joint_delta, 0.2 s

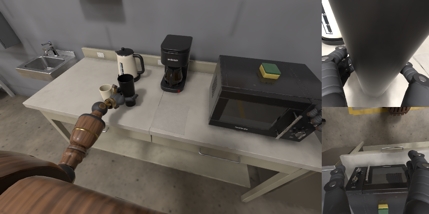R joints -3 147 115 -37 66 105, 435 -370 400, 0 0 -100, 0 100 0, 126, tips 0 -75 145, 23 74 147, 0 74 147, -23 74 147. L joints 17 26 75 -106 28 -141, 751 388 82, 94 -24 -25, -25 -97 0, 83, tips 0 54 145, 23 -48 146, 0 -48 146, -23 -48 146. Torso joints 838. Camera 129 20 663, 68 17 -71, 25 -97 0

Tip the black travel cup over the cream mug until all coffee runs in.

L500500500500500500492t500496500i500505500m500505500r500505500
